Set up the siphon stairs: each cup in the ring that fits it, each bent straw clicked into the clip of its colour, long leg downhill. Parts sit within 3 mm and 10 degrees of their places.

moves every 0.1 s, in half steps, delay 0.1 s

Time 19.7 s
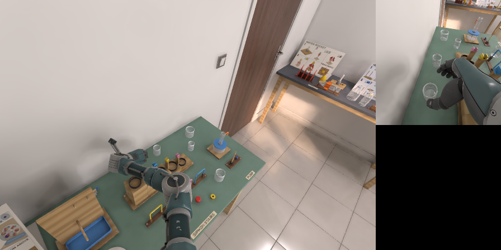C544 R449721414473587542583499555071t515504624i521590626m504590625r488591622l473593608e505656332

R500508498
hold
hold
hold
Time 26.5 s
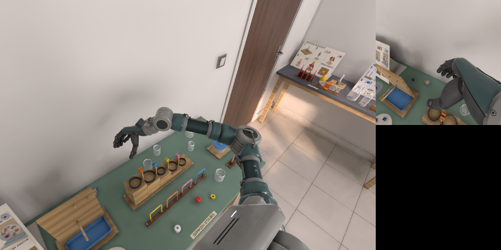C544 R453663382466582454419500559071t515504624i521590626m504590625r488591622l473593608e568636375

B495444500
B495444500
B495445500
B494447501
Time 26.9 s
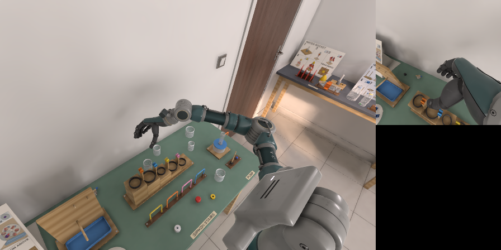C544 R471663396466582454419500559071t515504624i521590626m504590625r488591622l473593608e586636390

B495449500
B495451500
B496453500
B496456501
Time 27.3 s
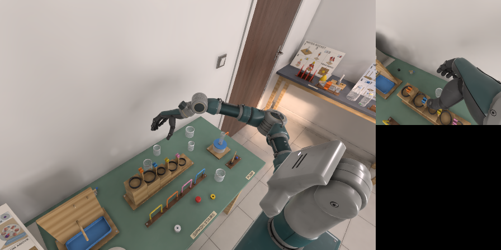C544 R488663409466582454419500559071t515504624i521590626m504590625r488591622l473593608e602636403

B496459500
B496463500
B497467500
B498471501
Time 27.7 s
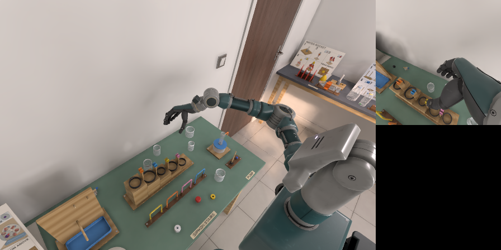C544 R501663420466582454419500559071t515504624i521590626m504590625r488591622l473593608e616636414

B498475500
B498479500
B498484500
B499488500
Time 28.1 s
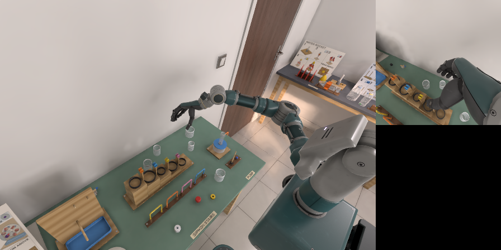C544 R509663426466582454419500559071t515504624i521590626m504590625r488591622l473593608e624636421

B499493500
hold
hold
R479518493
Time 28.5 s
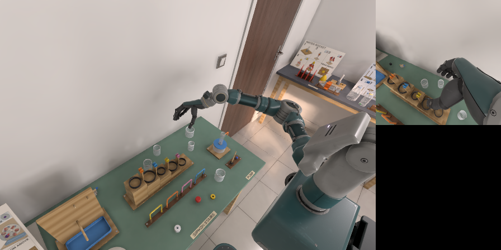C544 R511663427466582454419500559071t515504624i521590626m504590625r488591622l473593608e627636423

R459540492
R445564490
R439574489
R437584486
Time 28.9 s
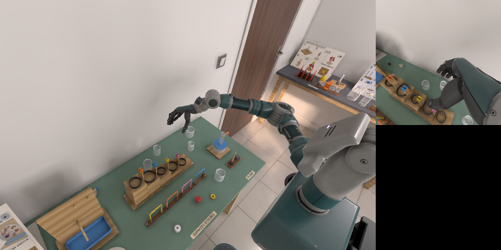C544 R502672426466582454419500559071t515504624i521590626m504590625r488591622l473593608e620640423

R439584487
R441584487e441536489
R441586487e436534486
R441588487
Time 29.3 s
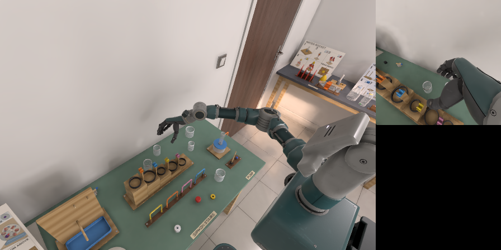C544 R489690425466582454419500559071t515504624i521590626m504590625r488591622l473593608e608647422

R441586487500502498500
R443586488
R447586489
R451584490
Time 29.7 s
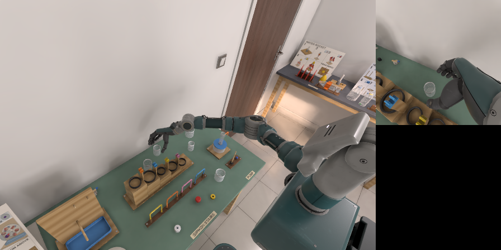C544 R477708423467582453419501559071t515504624i521590626m504590625r488591622l473593608e594656417

R457578491
R467564492
R481550493
R491528496
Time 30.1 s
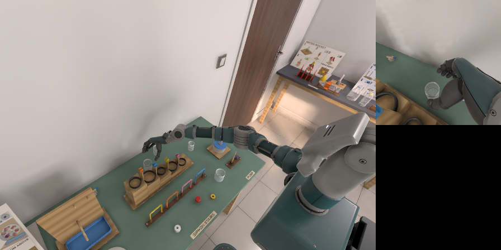C544 R469723422467582453419501559071t515504624i521590626m504590625r488591622l473593608e583665408

hold
hold
hold
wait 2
R503496497
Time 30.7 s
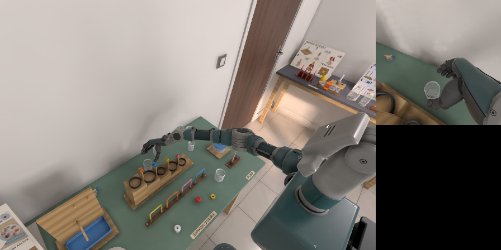C544 R468726422467582454419501559071t515504624i521590626m504590625r488591622l473593608e580667406

hold
R502498499
hold
hold
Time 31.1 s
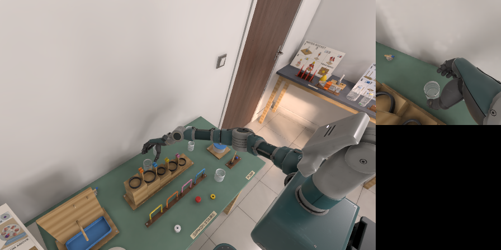C544 R468726422467582454419501559071t515504624i521590626m504590625r488591622l473593608e581667406

R496520491
R493542486t500503500i500498500m500497500r500497500l500498501e475518477
R490552483i500499500m500499500r500496500l500496501
R489542485500500500500t500508500i500497500m500498500
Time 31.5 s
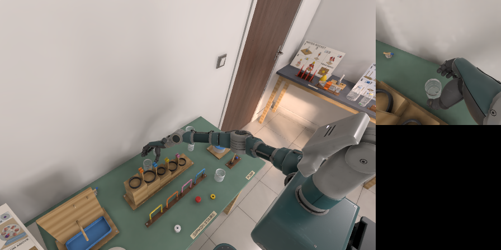C544 R467731421467582454419501559069t515505624i521589625m504589625r488590622l473592608e579669404

R493538486t500501500i500501500
R497530489t500504500i500497500m500498500
R500516492t500498500i500498500m500498500
R500504494
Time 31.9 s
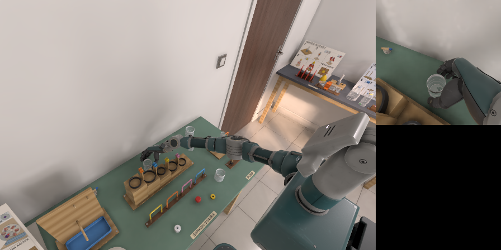C544 R466739419467582453419501559063t515509624i521588626m504587625r488587622l473588609e574673399

hold
Rt500503500i500498500m500497500r500497500l500497500
Rt500509500i500492500m500492500r500492500l500491500
Rt500512500i500488500m500488500r500488500l500488500
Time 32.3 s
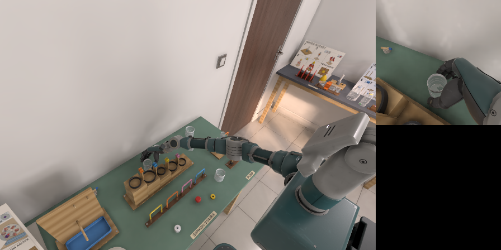C544 R466739419467582453419501559061t515509624i521585625m504585625r488586622l473586609e573673398

Rt500511500i500488500m500488500r500488500l499489500
Rt500501500i500499500m500499500r500494500l500496500
Rt500504499i500499499m500500499r500497500l500498500
Rt501510498i500498499m500499499
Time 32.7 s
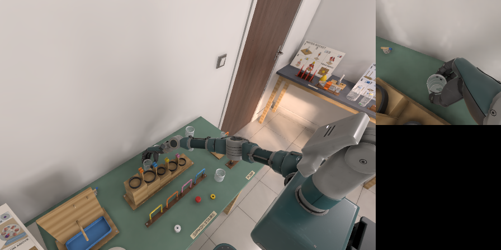C544 R466739419467582453419501559044t515517624i521577625m504577625r488574622l473575609e573673398

Rt501511498i500495499m500497499r500499500
Rt500511498i500493499m500495499r500499500l500499500
Ri500492499m500494499r500497500l500498500
hold
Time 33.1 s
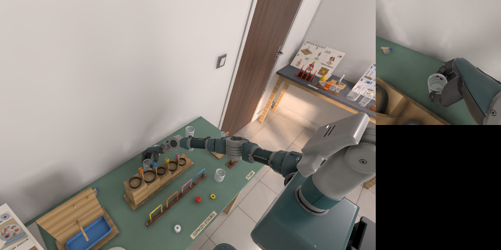C544 R466739419467582453419501559041t515520624i521576625m504577625r488572622l473574609e573673398

Rl500498500
hold
R501492496
R501466496
R500436494
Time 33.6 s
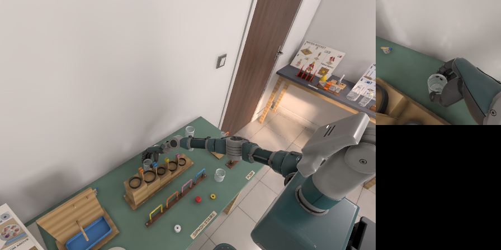C544 R466739419467582453419501559040t515520624i521575625m504576625r488570622l473572609e574673398

R498408485
R497396472500502500500e525438548
R493390461e520434542
R493392455500502500500e512436534
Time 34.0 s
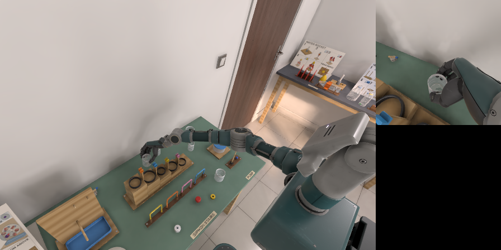C544 R465723416467582454420501560040t515520624i521575625m504576625r488570622l473572609e579664407

R490394450500502500500
R491396446500504500500
R490400442
R488402439498502500500
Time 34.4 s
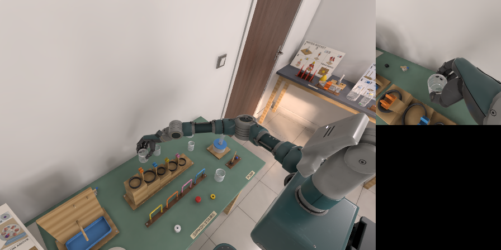C544 R463701407465582455421500562040t515520624i521575625m504576625r488570622l473572609e581652413

R486406433498502500500e484454500
R486410426500504500500e476452496
R485416420e471456491
R484432416500502498500e463464484
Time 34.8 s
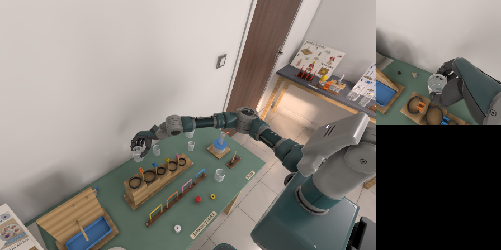C544 R460682394464582456423500564040t515520624i521575625m504576625r488570622l473572609e578642413

R483472413500502498500e464484481
R484520416500502500500e461512476
R488558439500502500500t501510498e474536479
R496580468e485548484
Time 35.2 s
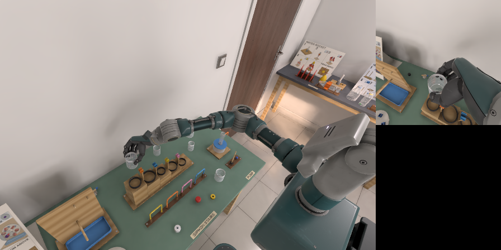C544 R457675378464582457424500565040t515520624i521575625m504576625r488570622l473572609e571638410

R502586490e500546492
R508582502e507544496
R513570507e515538500
R513556507
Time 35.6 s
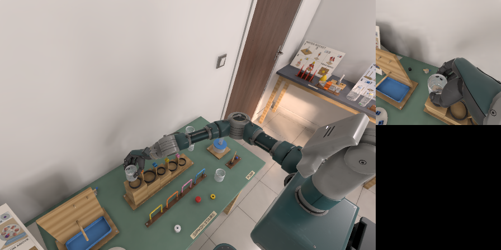C544 R457692374463583457424501565040t515520624i521575625m504576625r488570622l473572609e570648408

R509530504
hold
R501500496
hold
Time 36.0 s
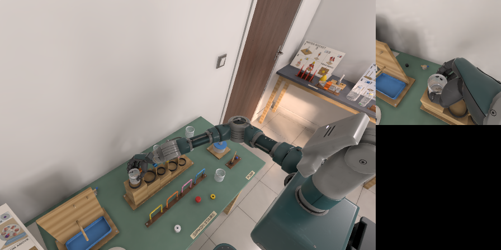C544 R459699376463582457424501565040t515520624i521575625m504576625r488570622l473572609e572652408

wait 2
R499502498
R499506496502502500500
R499510496504502501500
R500510494504500501500
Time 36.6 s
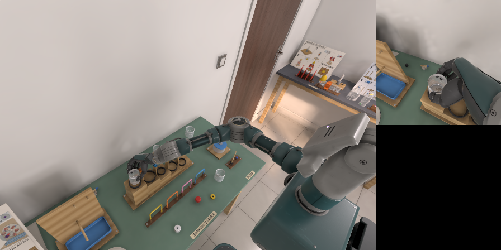C544 R458700376463583458425500566040t515520624i521575625m504576625r488570622l473572609e572652407

R499510496
R499512496502500500500
R500512498
R500512498
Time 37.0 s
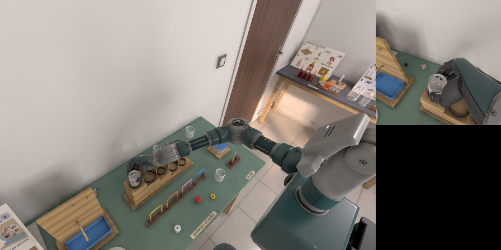C544 R458703375463583459425499566040t515520624i521575625m504576625r488570622l473572609e572654407

R500512498
R501512496
R501510496
R500508498
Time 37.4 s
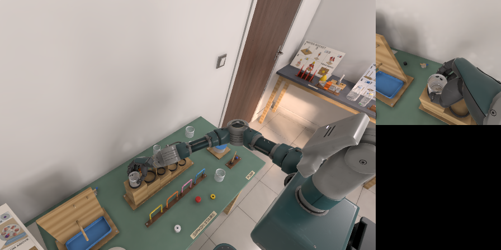C544 R458705375463583459425498566040t515520624i521575625m504576625r488570622l473572609e572656406

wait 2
R501502496t500509499i499494499
Rt500504500i500497500m500498500
Rt500499500i500501500m500501500
Rt500499500r500501500l500501500
Rt500498500i500502500m500502500r500502500l500502500
Rt500498500i500502500m500502500r500503500l500504500
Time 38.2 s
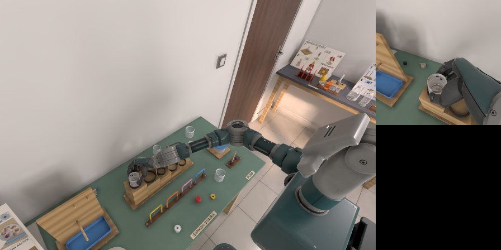C544 R458706376463583459425498566043t516518624i521576625m504577625r488570622l473572609e572656406

Rt500496500i500504500m500504500r500505500l500505500
Rt499494500i500505500m500505500r500511500l501508500
Rm500503500l500509500
hold
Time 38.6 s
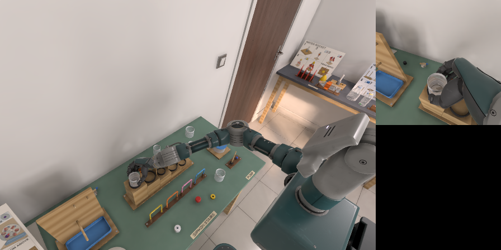C544 R458707375463583459425499566051t516514624i521580625m504581625r488576622l473578609e572656406

Rt499500500i499500500
R499480498t500497500i500503500m500503500r500504500l500504500
R499456498i500503500e496470507
R500434500m500503500e497458512
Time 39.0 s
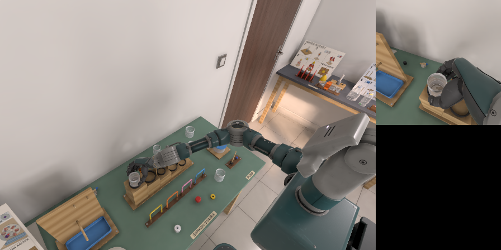C544 R458705375463583459425499566056t515511624i521583625m504582625r488583622l473586609e572656406

R503426503500502500500t500499500i500500501m500501500r500499500l500499500e497458512
R509426521500510500500t500497500i500503500m500503500r500503500l500502500e508458517
R517432546500518500500
R523456572500524500500r500503500
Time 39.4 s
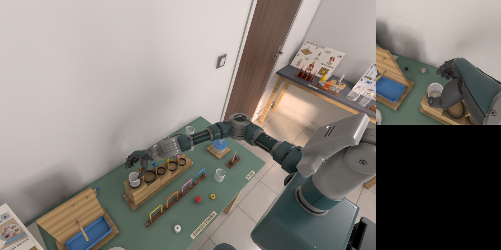C544 R459691377461583460427498568062t515508624i521585626m504585625r488586622l473588609e573647409

R530488586498528500500
R530518592498528500500
R531532590500528500500e535512515
R529542588500528500500
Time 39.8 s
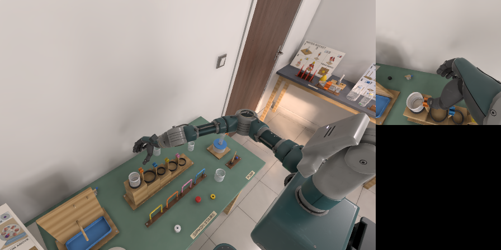C544 R464687395454583467441499581066t515506624i521588625m504587625r488588622l473590609e580646414

R528546585500528500500
R527554583500528500500
R527556581500528500500
R527558579500528500500e513524499
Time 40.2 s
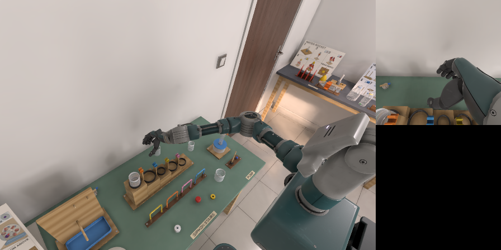C544 R470696414449583477458499591066t515506624i521588625m504587625r488588622l473590609e586651415

R526560577500528500500
R525562574500528500500
R525564572500528500500
R523564566500528500500
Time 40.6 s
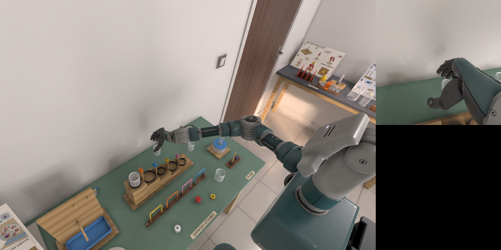C544 R475709431445583487476500597066t515506624i521588625m504587625r488588622l473590609e589656415

R520564559500524500500
R515556545500516500500e487522486
R512546534502508500500
R508528518
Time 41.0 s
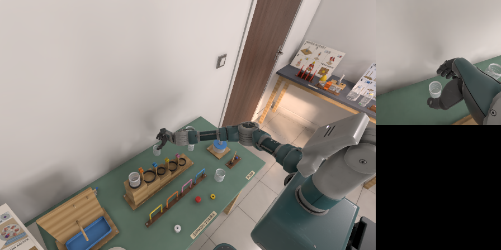C544 R479722444444583495493501600066t515506624i521588625m504587625r488588622l473590609e588663412

hold
R500498498
hold
R499500496
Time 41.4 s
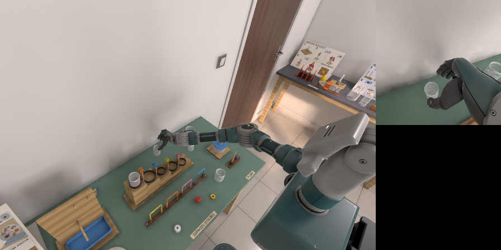C544 R480726447443582497494500600066t515506624i521588625m504587625r488588622l473590609e588664411

R495514497
R489532495t500503500i500498500m500499500r500499500
R485542492500502502500r500496500l500497500
R487540493t500508500i500496500m500498500l500497500
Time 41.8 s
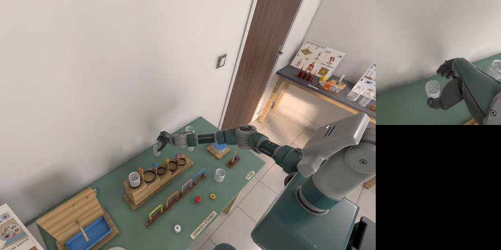C544 R478732446443582497494500600063t515508624i521586625m504587625r488587622l473589609e584667408

R489534495t500502500m500497500r500498500l500499500
R491530496500500500500t500499500r500499500l499502499
R495518497t500498500l499503499
R499508498
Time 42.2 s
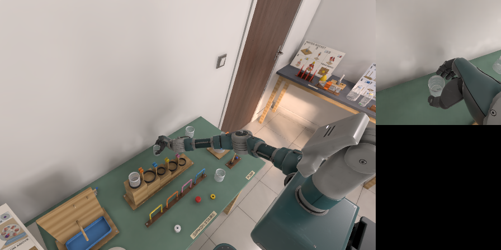C544 R476738446443582496494500600058t515510624i521584625m504584625r488585622l473584611e581670405

hold
Rt500502500i500498500m500499500r500499500l499506498
Rt500507500i500493500m500493500r500493500l499501498
Rt500513500i500488500m500488500r500488500l499495499
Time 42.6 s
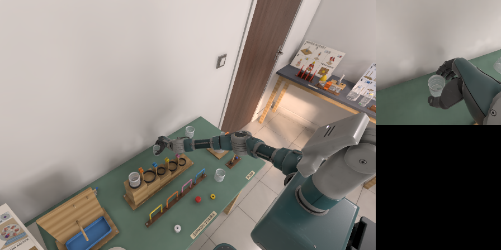C544 R476738446443582497494500600057t515511624i521583625m504584625r488584622l473584610e581671404

Rt500512500i500488500m500488500r500488500
Rt500506500i500494500m500493500r500493500l500492499
Ri500499500m500501500r500496500l500493499
Rt501507498i500498499m500501499
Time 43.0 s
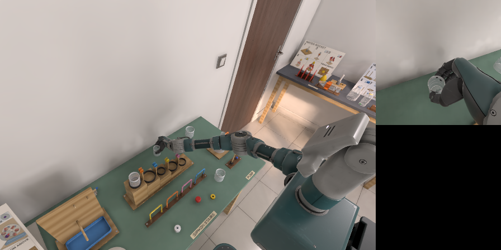C544 R476738446443582497494500600038t515519624i521573626m504573626r488571622l473576609e581671404

Rt501511498i499496499m500500499
Rm500498499
Rt500509499i499492499m500495499r500498500l500497500
hold
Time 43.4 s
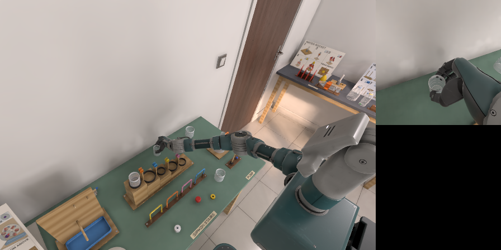C544 R476738446443582497494500600037t515522624i521574625m504575625r488570622l473573609e581671404

Rt500509498m500494499r500498500
Rt501511498i500492499r500498500l500498500
Ri500493499
R503478497e503484511
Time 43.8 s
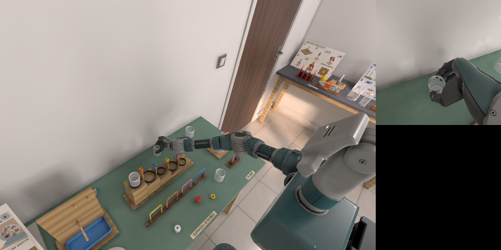C544 R476738446443582497494500600036t515522624i521572625m504573625r488567622l473569609e581671404

R507450496
R522424493500492500500
R543416486500480500500
R558412482500472500500e588448553
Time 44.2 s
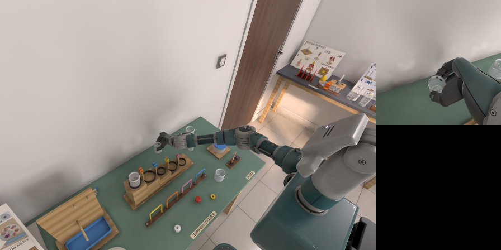C544 R479728445443582495491500600036t515521624i521572625m504573625r488567622l473569609e585666409

R565414479500470500500e591442548
R568418476498470500500
R572424475499468498500
R579434473500468498500
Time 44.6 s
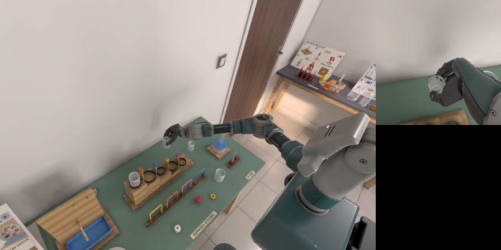C544 R493711441445582483471500596036t515521624i521572625m504573625r488567622l473569609e604655419

R586446470500468500500
R586482470498468500500e592464505
R579524473498468500500e575476498
R559562478500472500500
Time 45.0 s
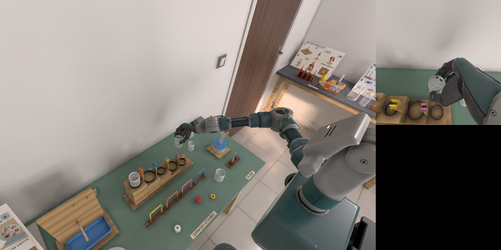C544 R510703435451582472451501587036t515521624i521572625m504573625r488567622l473569609e624646422

R534580486500474500500
R515586489500480500500
R502582490500488500500
R494570484500494500500
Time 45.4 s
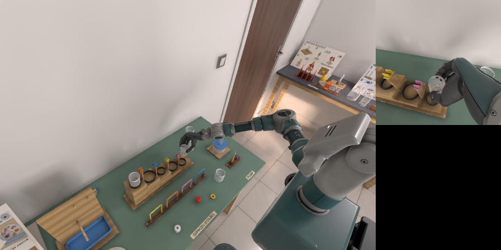C544 R517719432456582464437501578036t515521624i521572625m504573625r488567622l473569609e629648421

R488554483
R489532485t500511498m501497500
hold
R499500496
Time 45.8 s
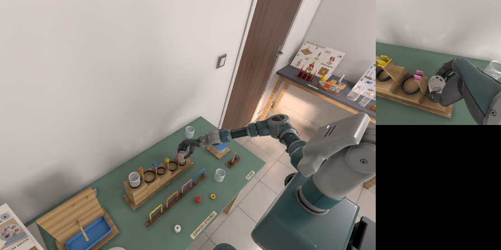C544 R515730430457582463436501577036t515522624i521572625m504573626r488567622l473569609e625656420

hold
hold
R500502494
R500506492502500499500
R501510490504500499500
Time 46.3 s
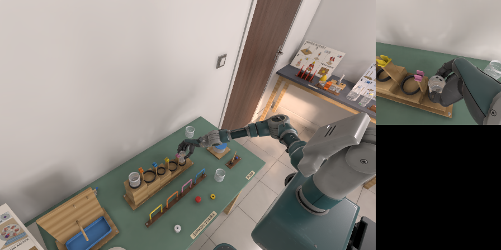C544 R515730430457582463436501577036t514522624i521572625m504573626r488567622l473569609e625656420

R500510492
R499510496
R500510498
R501512496
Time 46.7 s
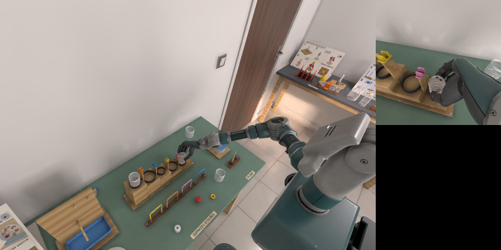C544 R515732429457583465436500577036t514522624i521572625m504573626r488567622l473569609e625658419

R501512496
R499510498
R500510498
hold
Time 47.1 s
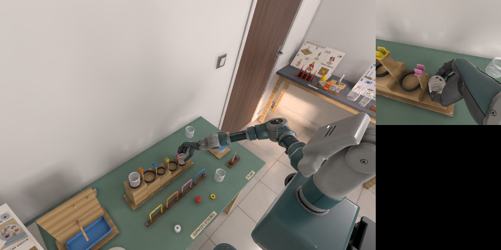C544 R515734429457583465436500577036t514522624i521572625m504573626r488567622l473569609e625660418

R501504496
hold
hold
R500500498
Rt501511498m499496498
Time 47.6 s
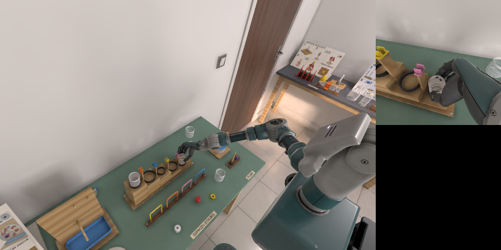C544 R515735429457583465436499577036t515522624i521572625m504573626r488567622l473569609e624660418

hold
hold
hold
R501498496
hold
